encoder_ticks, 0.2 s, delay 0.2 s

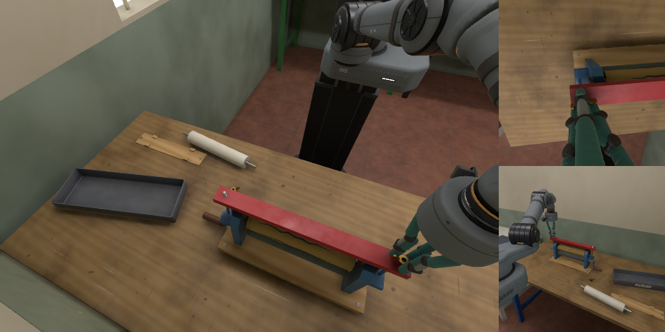R joints 8 -34 58 44 -27 92 -41, 665 197 232, 1 0 -100, 64 -77 0, 18. Torso joints 826. Base. Camera 893 -3 690, -54 -27 -80, -41 91 -2
2135,1667,2712,2554,1736,3092,1584,18,826,0,0,2048

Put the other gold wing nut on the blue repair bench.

2112,1697,2703,2561,1735,3094,1204,0,826,0,0,2048
